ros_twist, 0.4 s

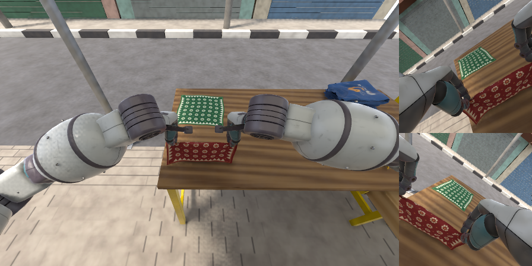R 573 -123 960, -1 0 -100, 100 0 -1, 0, tips 21 50 152, 30 68 154, 6 68 153. L 575 103 960, 0 0 -100, -100 1 0, 0, tips 21 -54 151, 29 -67 154, 6 -64 152. Base. Head 0 48. Camera 206 0 1415, 67 0 -74, 0 -100 0

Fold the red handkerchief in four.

right_twist: {linear: {x: 0.039, y: 0.000, z: -0.027}, angular: {x: 0.00, y: 0.04, z: 0.00}}
right_gripper: {position: 0.000}
right_thumb: {thumb_x: 0.000, thumb_y: 0.000, thumb_z: 0.000}
right_index: {index_x: 0.000, index_y: 0.000, index_z: 0.000}
right_middle: {middle_x: 0.000, middle_y: 0.000, middle_z: 0.000}
left_twist: {linear: {x: 0.038, y: 0.000, z: -0.026}, angular: {x: 0.00, y: 0.04, z: 0.02}}
left_gripper: {position: 0.000}
left_thumb: {thumb_x: 0.000, thumb_y: 0.000, thumb_z: 0.000}
left_index: {index_x: 0.000, index_y: 0.000, index_z: 0.000}
left_middle: {middle_x: 0.000, middle_y: 0.000, middle_z: 0.000}
cmd_vel: {linear: {x: 0.000, y: 0.000}, angular: {z: 0.000}}
head: {pan: 0.00, tilt: 0.00}
